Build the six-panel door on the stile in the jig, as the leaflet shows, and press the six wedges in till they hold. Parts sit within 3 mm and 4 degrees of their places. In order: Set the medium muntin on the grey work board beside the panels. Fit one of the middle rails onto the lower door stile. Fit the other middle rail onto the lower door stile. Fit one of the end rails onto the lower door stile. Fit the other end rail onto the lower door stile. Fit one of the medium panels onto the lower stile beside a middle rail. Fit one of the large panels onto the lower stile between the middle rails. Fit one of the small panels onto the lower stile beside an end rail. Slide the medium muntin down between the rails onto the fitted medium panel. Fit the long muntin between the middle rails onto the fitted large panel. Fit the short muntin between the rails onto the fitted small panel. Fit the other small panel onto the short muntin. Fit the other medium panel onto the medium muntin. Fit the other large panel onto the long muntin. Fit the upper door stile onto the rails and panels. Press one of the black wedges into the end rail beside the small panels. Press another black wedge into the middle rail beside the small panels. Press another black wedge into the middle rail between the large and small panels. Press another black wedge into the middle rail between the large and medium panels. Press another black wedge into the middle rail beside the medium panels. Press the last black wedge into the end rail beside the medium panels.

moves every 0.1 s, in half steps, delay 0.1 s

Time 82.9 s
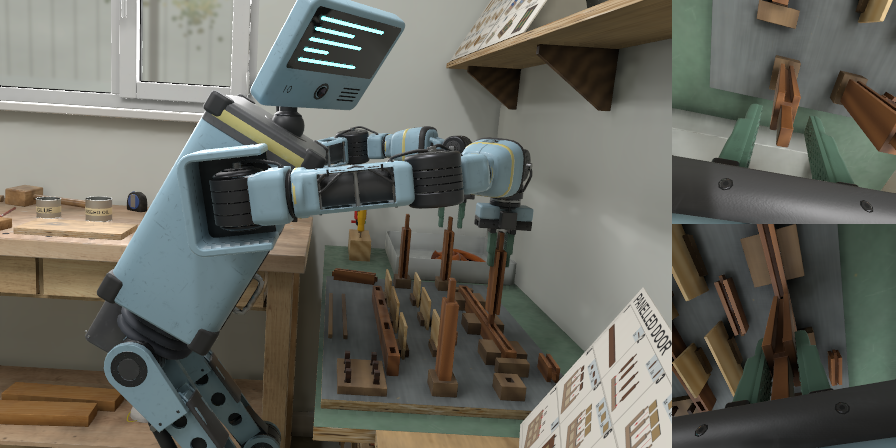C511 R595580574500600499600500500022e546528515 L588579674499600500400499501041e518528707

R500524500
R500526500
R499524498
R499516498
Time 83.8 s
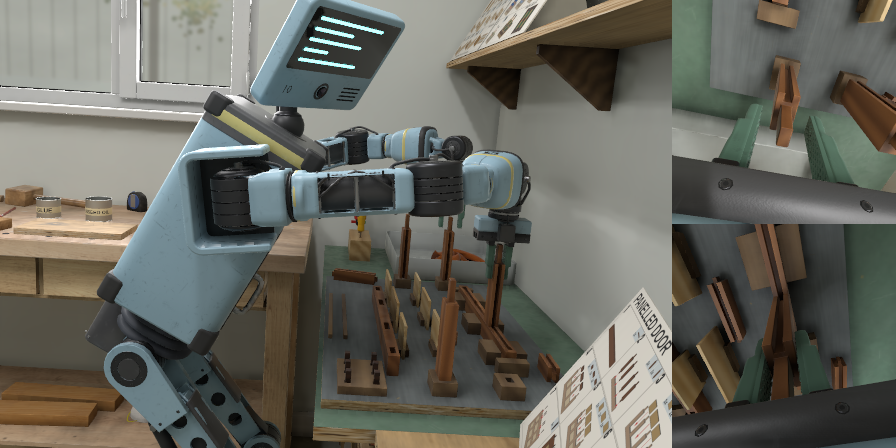C511 R595586574500600499600500500022e546532514 L588579674500600500400500501041e518528707

L500536500
L500536500
L500534500
R500496500 L499528498500500500460
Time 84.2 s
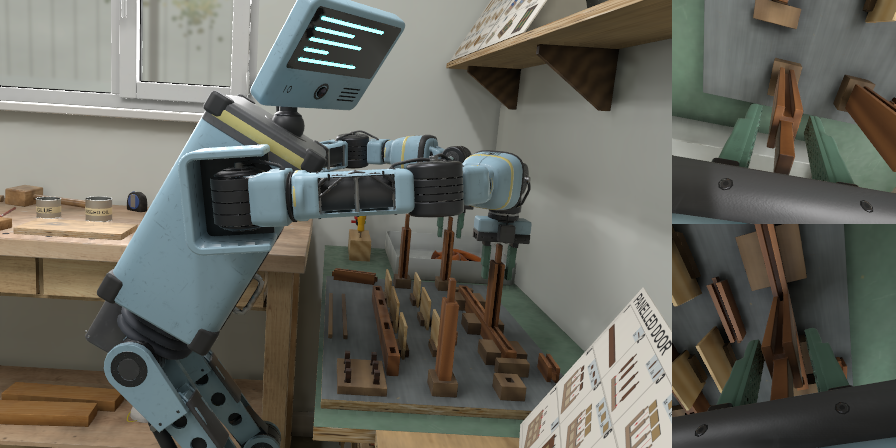C511 R595587574500600499600500500040e546532514 L588587674499600500400499501041e518531707

R500482500e499486503 L501518497
R500464500e497476503 L502506499
R500452500e495470504
R500448500500500500503
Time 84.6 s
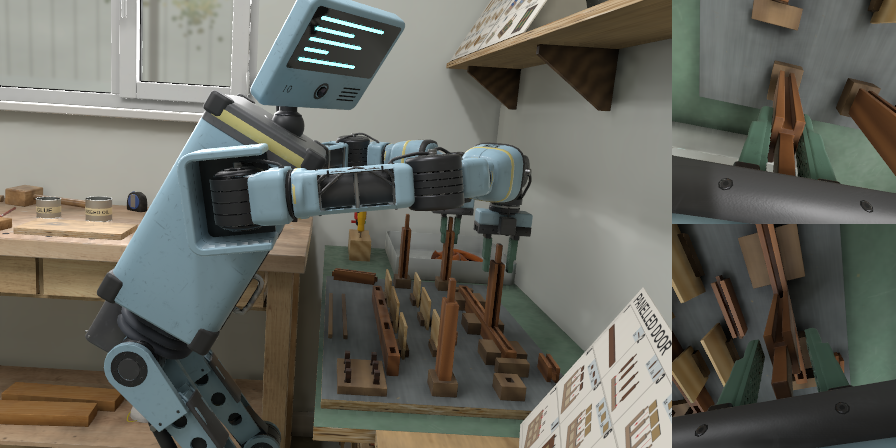C511 R595581574500600500600500500040e546529515 L588590674499600500400499501022e519532707

R500446500
R497444499
R492434490
R487426477 L500498500
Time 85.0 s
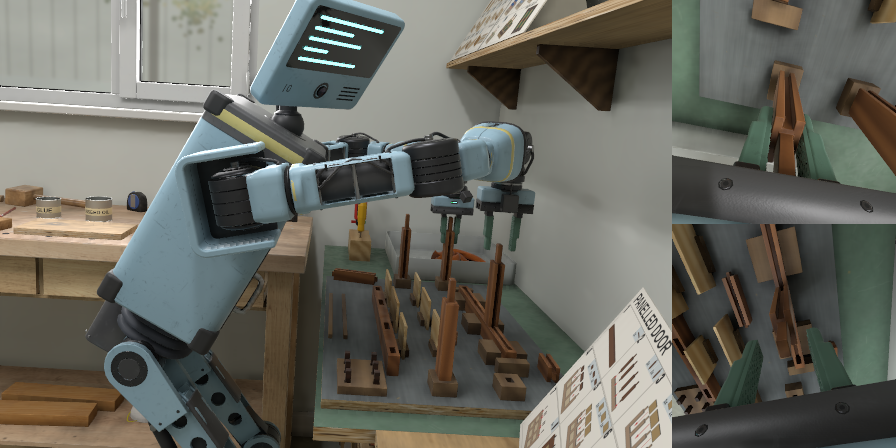C511 R595569574500600499600500500043e545523516 L588590674499600500400499501022e519532707

R475440456 L500484500
R463462435e483472421 L500464500
R455484421 L500450496
R450500414 L500446489e502474493
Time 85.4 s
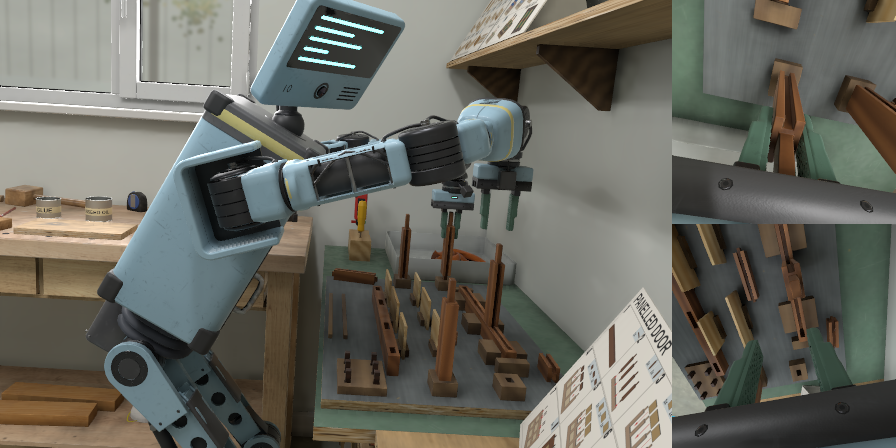C511 R589557563501600500600499500043e542517505 L588585674500600500400500501022e519531707

R450512414 L504458471e511476485
R450514414 L508470448e521484477
R450514412 L512482423e533482464
R450514412 L510490408e538486458
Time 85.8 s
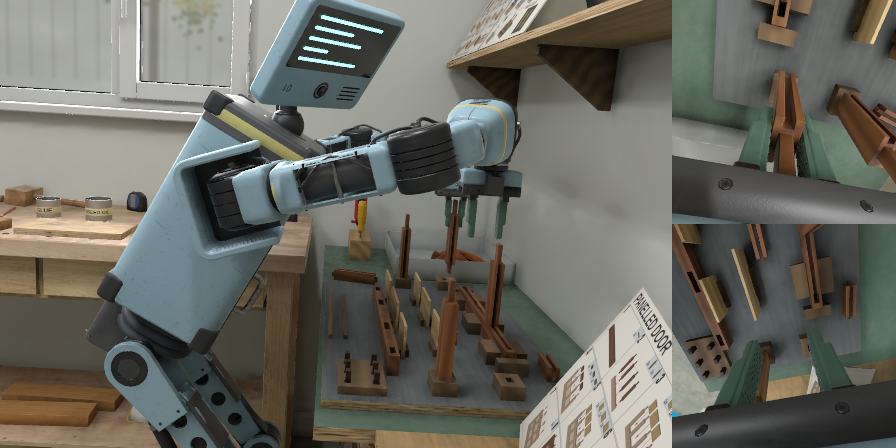C511 R577559544501600500600499500043e536517483 L589576666500600500400500501022e521526704

R450512412 L512492401e543488450
R450510414 L512492401
R450512414 L512494401
R451514416 L512494401
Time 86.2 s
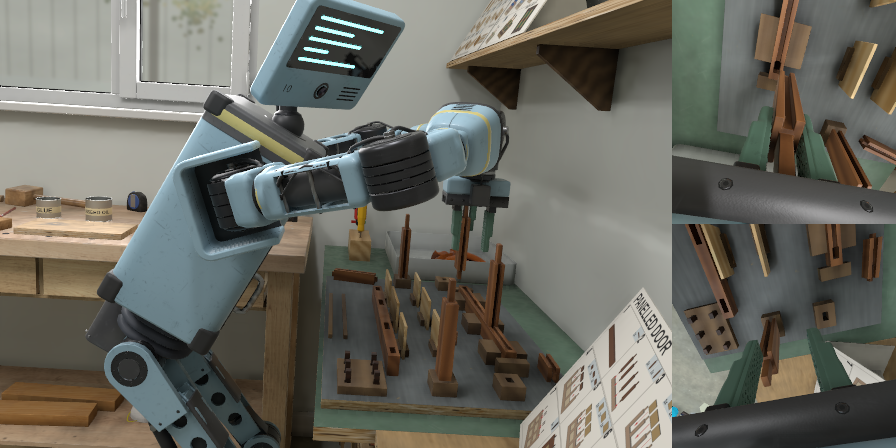C511 R566562525501600500600499500043e524521464 L592575644499600501400499501022e530523693

R458518428 L512492401
R467528442 L511492404
R481546467e467522470 L509500417
R491562486e483520483 L509510434
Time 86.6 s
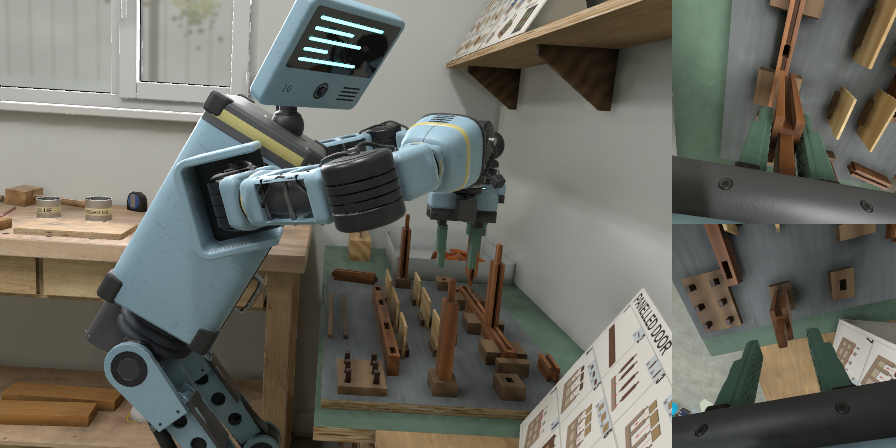C511 R558567510500600500600500500043e512526451 L594573623499600501400499501022e539522678

R497558497e495520493 L507520461
R500542500e499512498 L502526482
R501522502e499506498 L500520494
Re500500500
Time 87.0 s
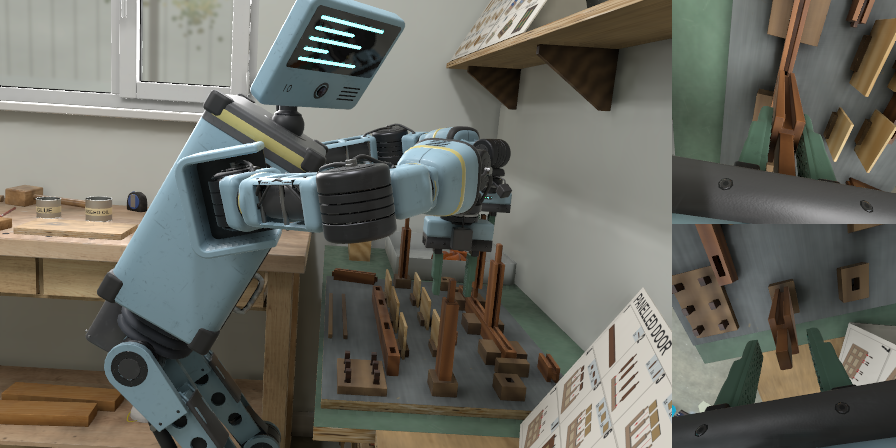C511 R557578509500600500600500500043e510530449 L595578615500600501400500501022e542524671

hold
hold
L501506502
L501510502
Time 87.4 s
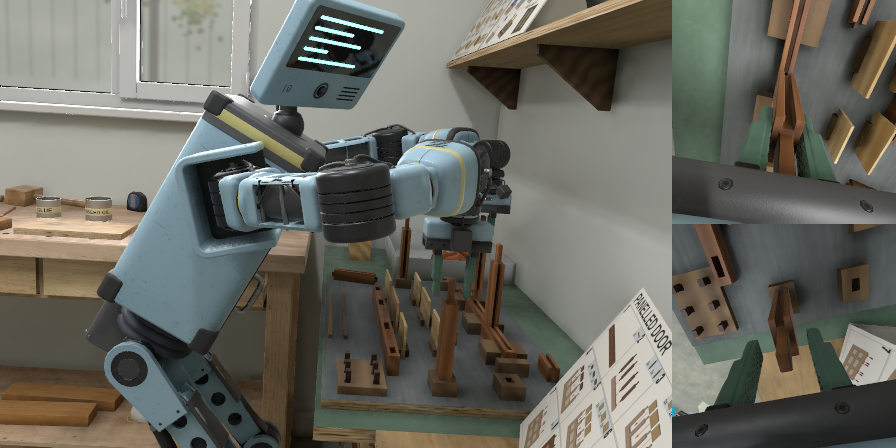C511 R557578509500600500600500500043e510530449 L595578615500600501400500501022e542524671

L500514500
L500514500
L500518500
L500524500
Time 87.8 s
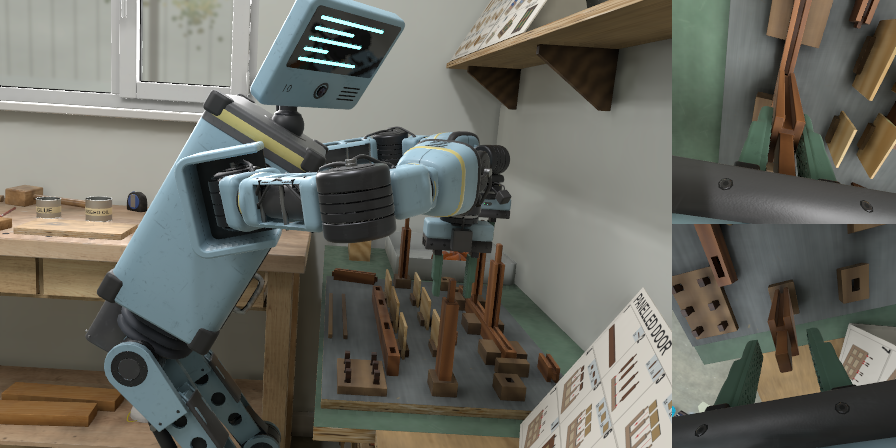C511 R557578509500600500600500500043e510530449 L595581615500600501400500501022e543525671

L500526500
L500524500
L500514500
L500504500
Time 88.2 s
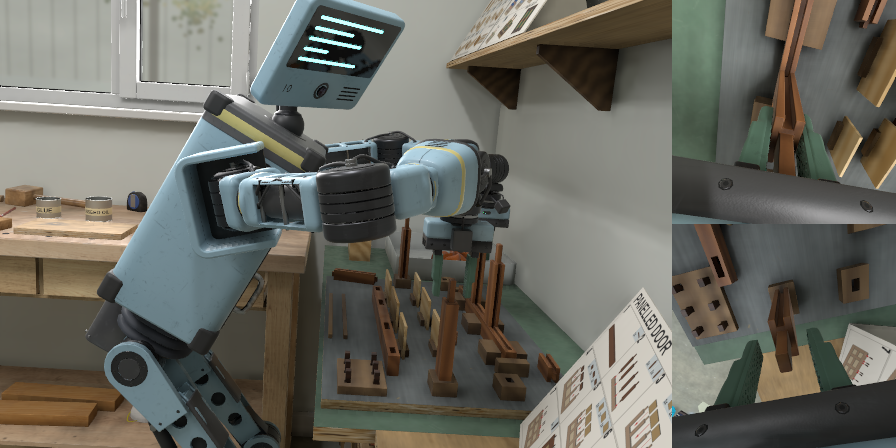C511 R557578509500600500600500500043e510530449 L595587615500600501400500501022e543528671

hold
hold
R500514500 L500504500500500500518
R500528500
R502534499
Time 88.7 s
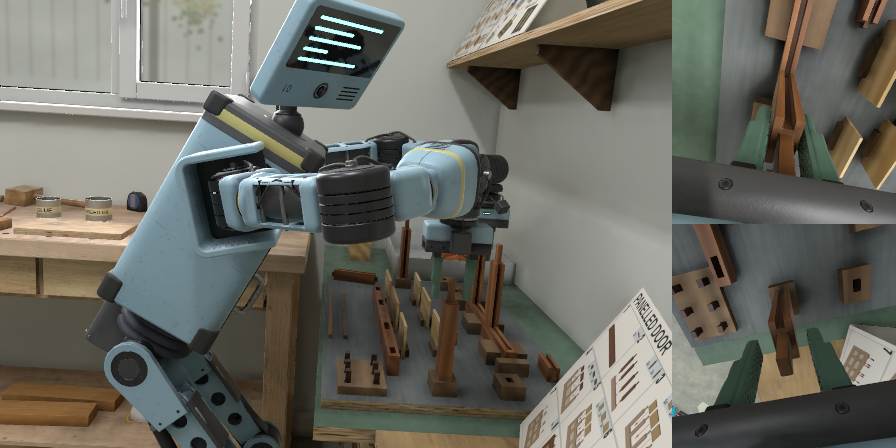C511 R557580509500600500600500500043e510531449 L595587615500600501400500501033e543528671

R502536499
R499534498
R498528501500502500460 L500496500
R500516500500502500460 L500480500
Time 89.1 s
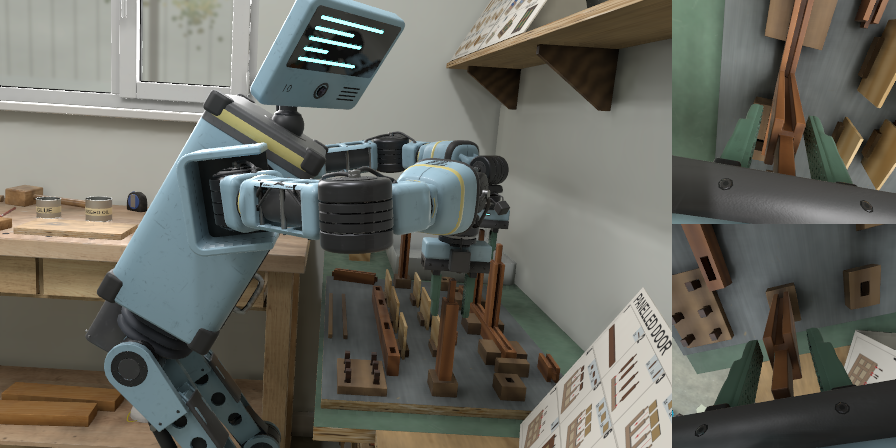C511 R557588509500600500600500500043e510534448 L595587615500600501400500501040e543528671

R500508500500500500462 L500462500e499478496
L500450500e494468496
L500446500500500500503
L500444500
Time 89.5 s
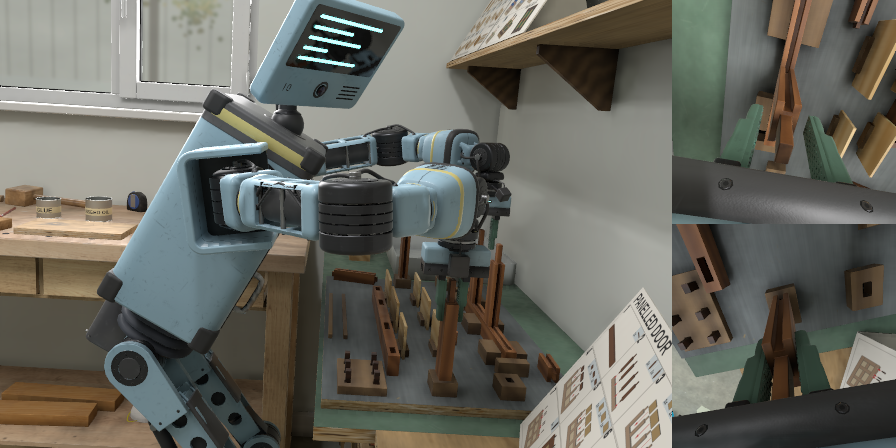C511 R557589509500600500600500499022e510534448 L595578615500600501400500501040e542524671

L499436503
L490432514
R500500500 L481428529500500500503
R500484500 L467444553500500500503
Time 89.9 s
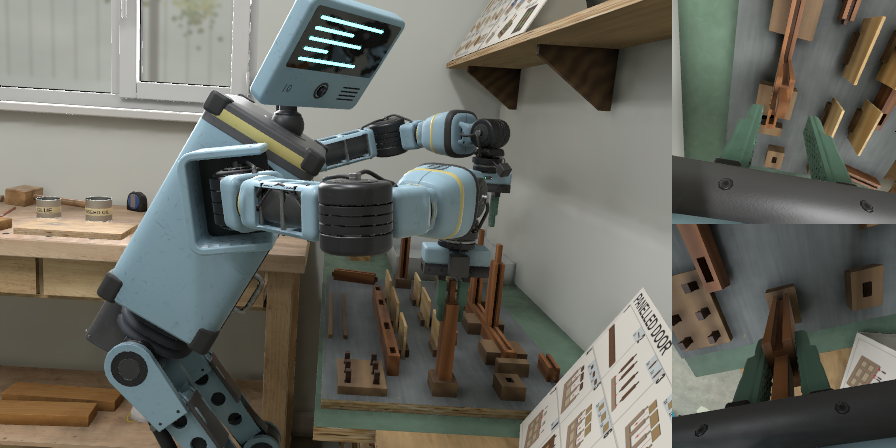C511 R557589509500600500600500499022e510535448 L594564617500600501400500501040e541518671

R500466500 L455470573
R503450503 L448492584
R507446506 L446506589e448506584
R524456519 L446512589e443510581
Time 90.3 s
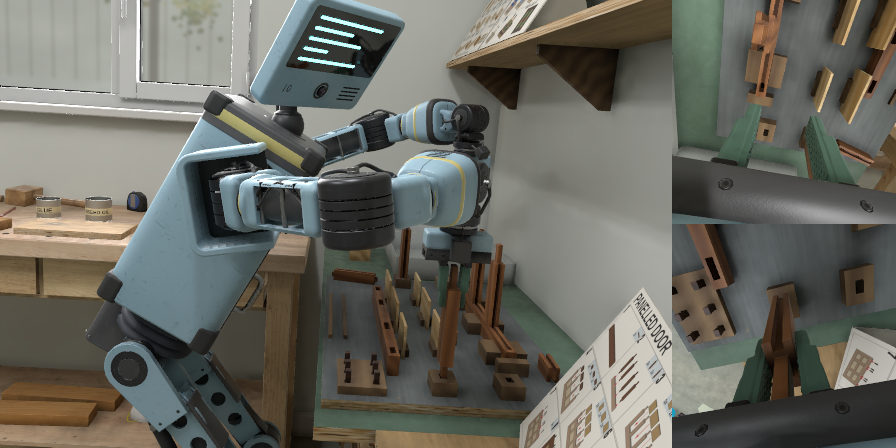C511 R558581509500600500600500499022e510533448 L584558633500600500400500501043e533516686

R541470534 L445514587501500502500e441516576
R561480548 L446514589e434520574
R571488559 L446516589
R575492563e561488567 L444514590
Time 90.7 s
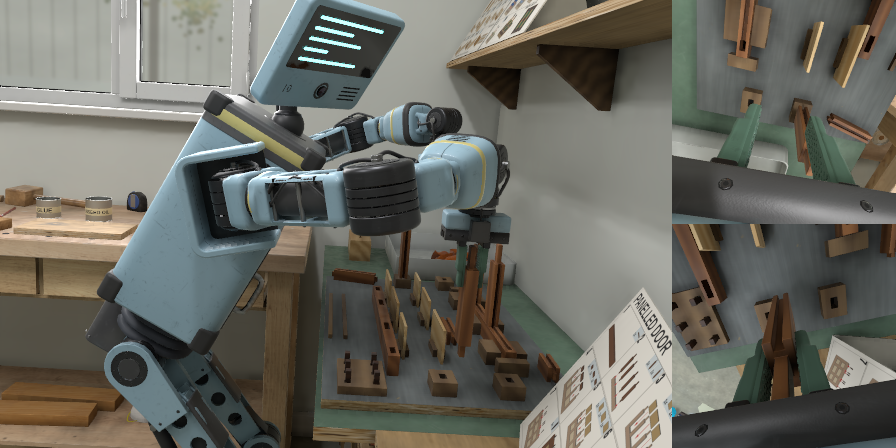C511 R568575517499600499600501499022e518529456 L572561653500600500400500501043e519519703

R577492563e557484572 L445514587
R577490563 L452518576
R576492561 L460526564
R567500552 L476544539
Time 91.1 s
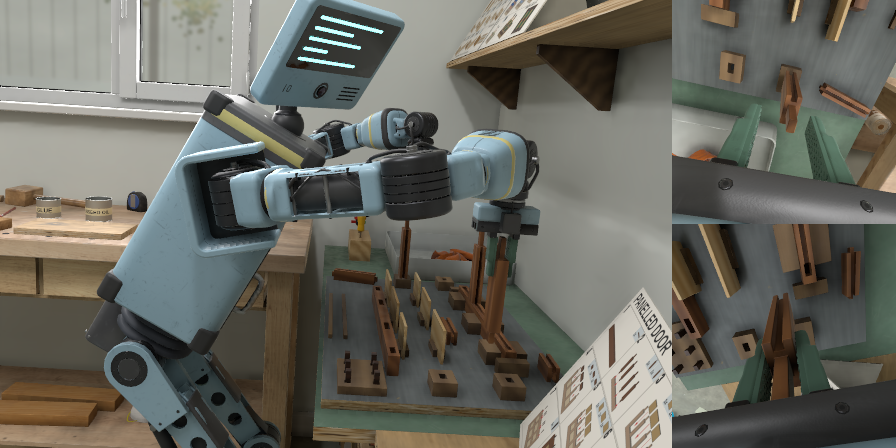C511 R585573531499600499600501499022e532526472 L560565671500600500400500501043e503525716

R552510540501500497500 L489562517
R533520524 L497560503
R514528510 L500544500
R505520502 L500524500
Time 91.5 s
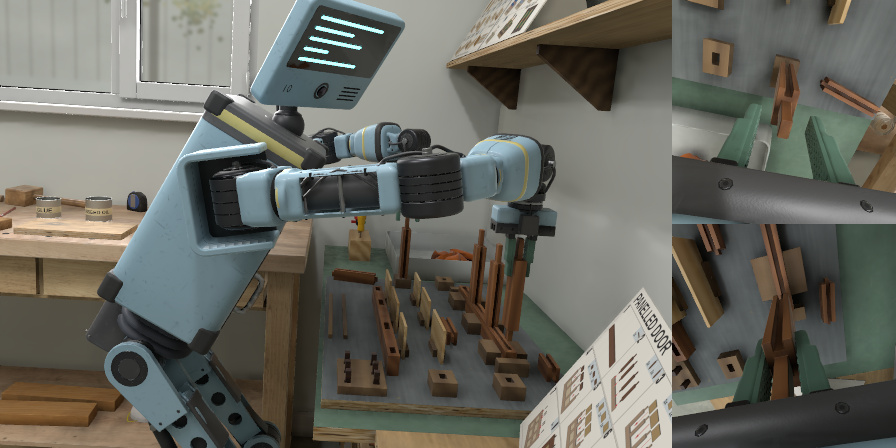C511 R595576539500600500600500499022e539527485 L558577674499600500400499501043e497531720

hold
hold
hold
R500504500
R500510500
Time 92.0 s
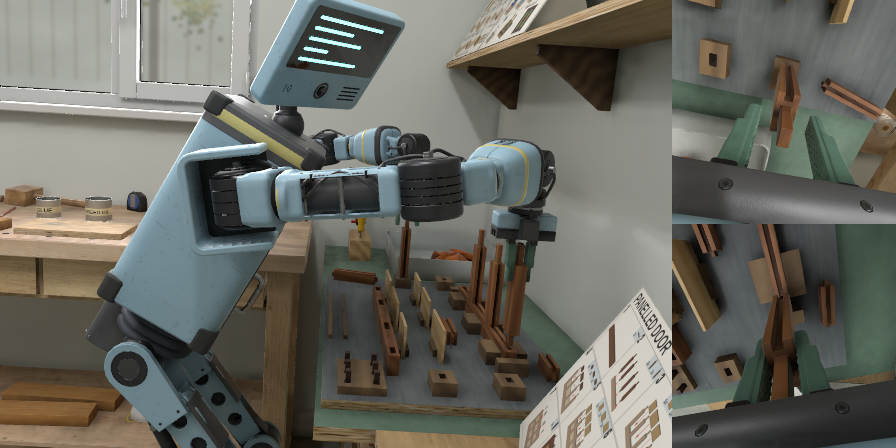C511 R595578539500600500600500499022e540529485 L558579674499600500400499501043e497532720

R500514500
R500514500
R498518501e499500498
R500524500
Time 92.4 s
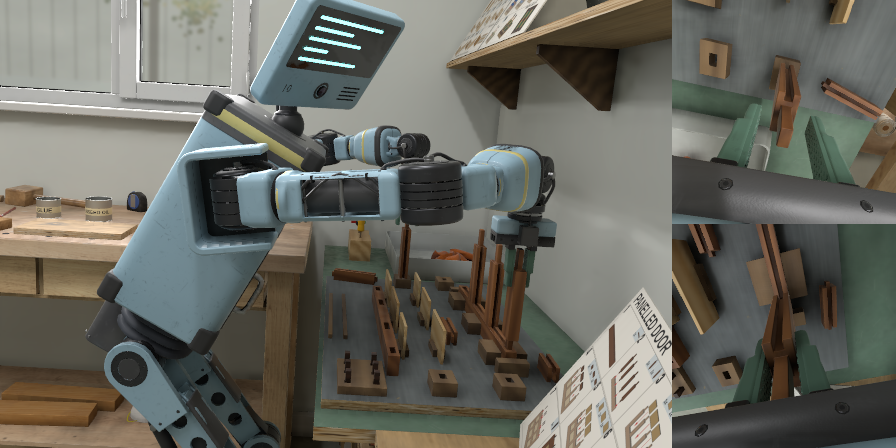C511 R595581539500600500600500499022e540530485 L558579674499600500400499501043e497532720

R500524500
R500526500
R500514500
R500504500
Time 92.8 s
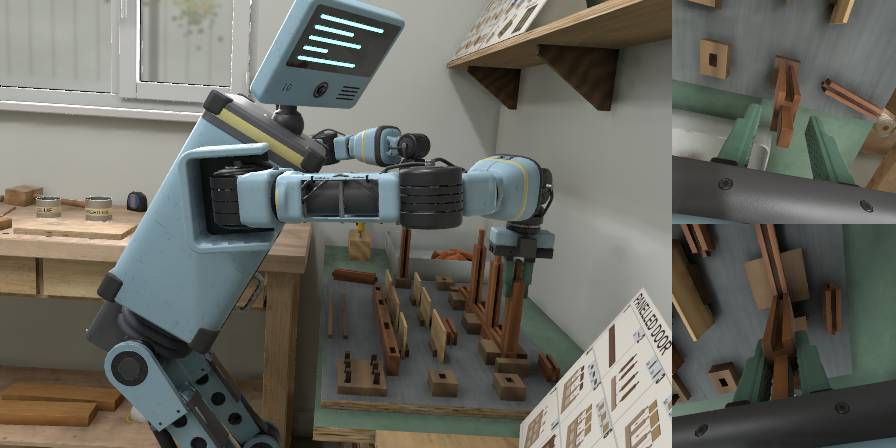C511 R595586539500600500600500499022e540532485 L558579674499600500400499501043e497532720

hold
hold
R499504498500500500518 L500514500
L499526498
L500534500
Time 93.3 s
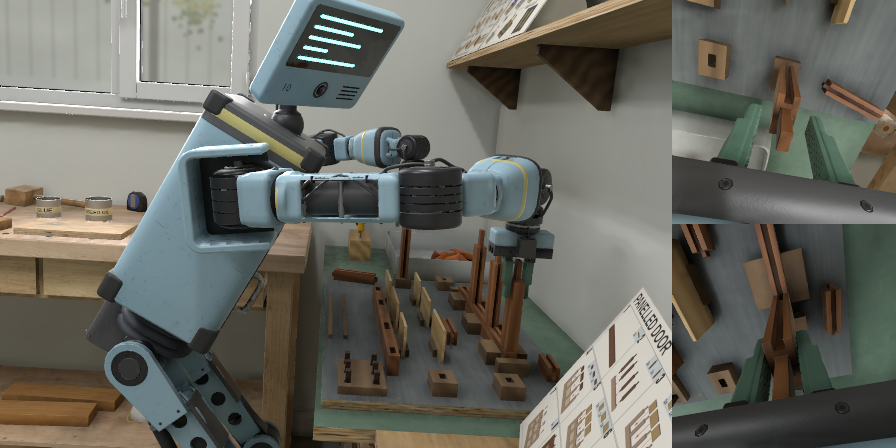C511 R595586539501600500600499499031e540532485 L558581674499600500400499501043e497532720

L500536500
L500534500
R500496500 L500528500500500500460
R500480500 L500518500500500500460
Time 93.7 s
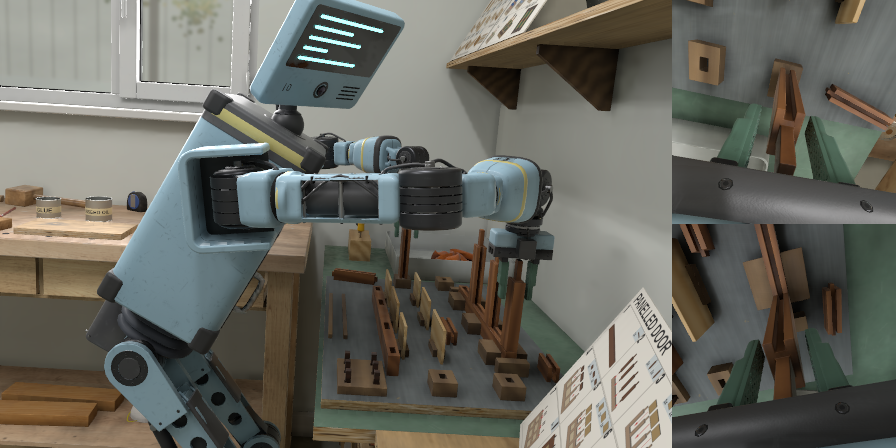C511 R595587539501600500600499499040e540532485 L558588674499600500400499501043e497535721

R500464500 L500508500500500500460
R501452502
R500446500501500502486
R501442502
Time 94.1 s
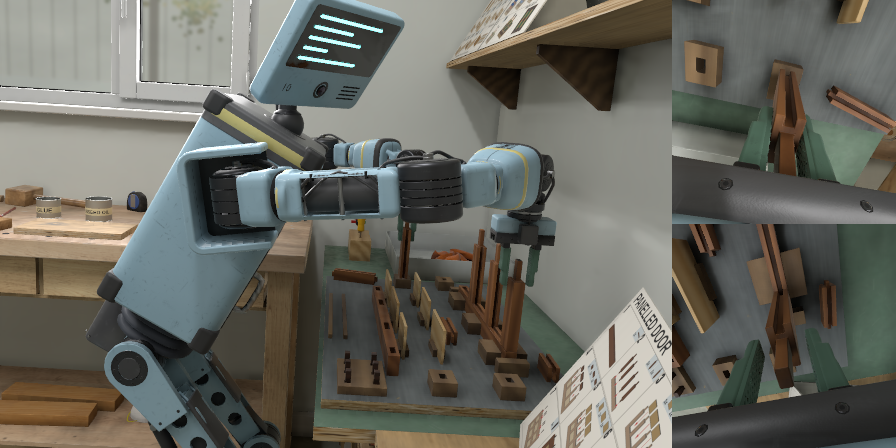C511 R595578539500600500600500499040e539529485 L558590674499600500400499501022e497535721

R499442503e498466511
R493438511
R488440524 L500498500
R478464543 L500484500e499488498
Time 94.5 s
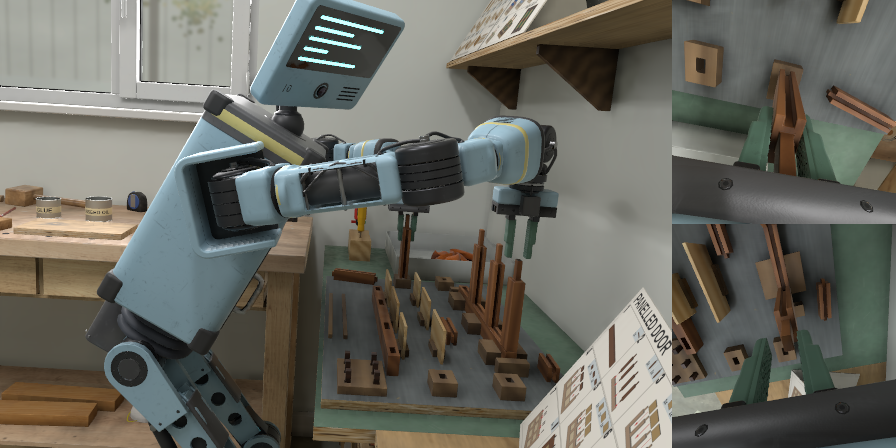C511 R594565541500600500600500499026e539523487 L558590674499600500400499501022e497535721

R467494560 L502464499e499484498
R460526571 L503452497e503482497
R458546576498500501500 L506448493
R459550578 L523454483
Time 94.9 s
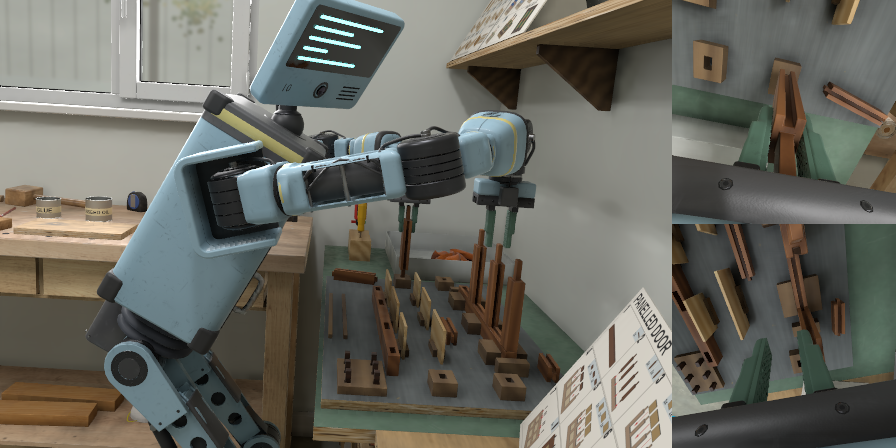C511 R587565555500600500600500499026e540521492 L558582674499600500400499501022e497533720

R457552578 L541470467
R457554578e513518540 L561480451
R458552576e513514544 L572486441
R456552576e510516550 L577490437
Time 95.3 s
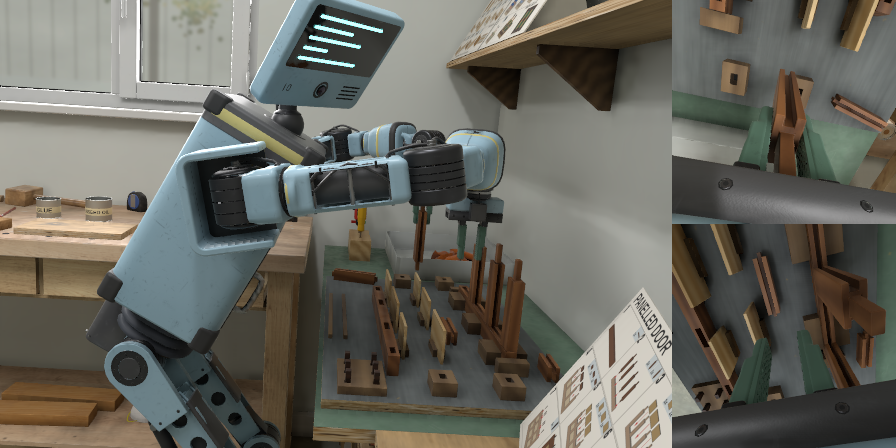C511 R577577572500600499600500499026e544525501 L569575666499600500400499501022e507528715

R457552578 L577492437
R459548578 L577490437
R457554574 L574494440
R464556563 L564500448e551490438
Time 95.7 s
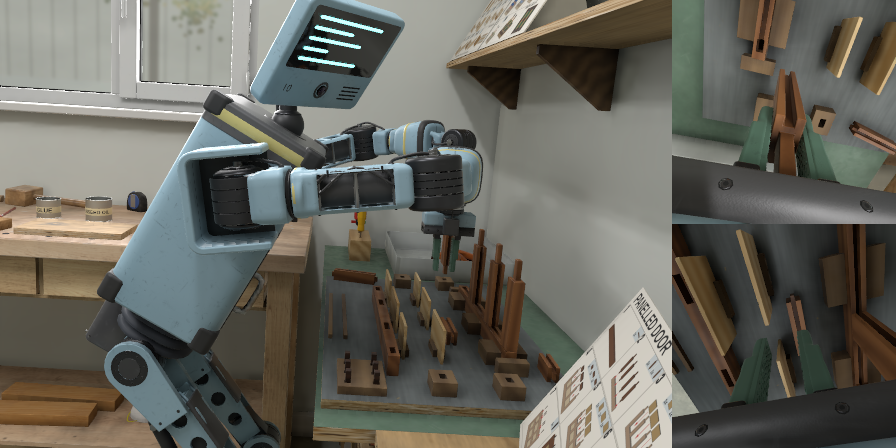C511 R568588589500600499600500499026e546529514 L585574652498600501400498501022e524525701

R473560549 L552508457
R486552526 L533518475
R497540508 L515526490
R500522500 L504520499
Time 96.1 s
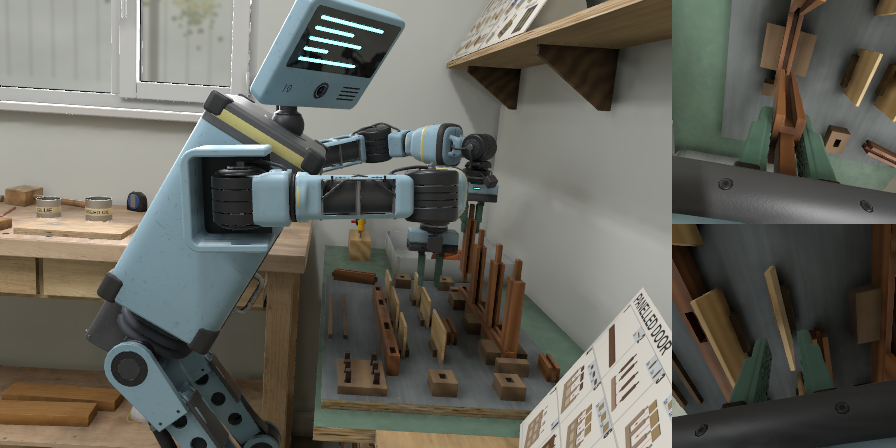C511 R563600598500600499600500499026e547536523 L595576644499600501400499501022e533524689

R500506500
hold
hold
L500504500
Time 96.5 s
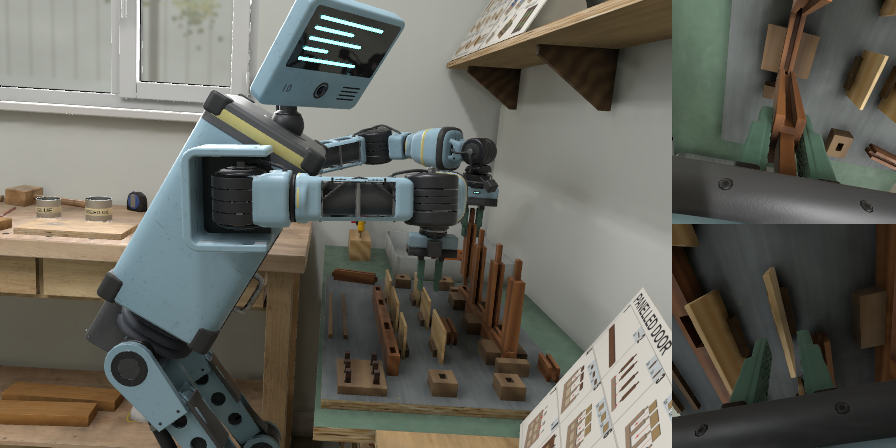C511 R563602598500600499600500499026e547538523 L595578644499600501400499501022e533525689

L502508499
L500512500
L500514500
L500520500
